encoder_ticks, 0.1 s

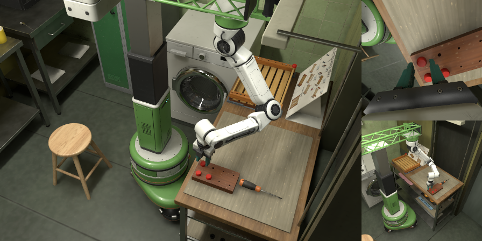R joints 8 43 103 115 -42 -99 -24, 352 -320 930, 0 0 -100, 98 -18 0, 40. Torso joints 605. Base. Camera 673 -1287 2311, -28 62 -73, 91 40 -1
2137,2539,3225,3353,1568,920,1777,40,605,0,0,2048

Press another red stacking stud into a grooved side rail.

2128,2538,3235,3349,1572,930,1780,40,605,0,0,2048
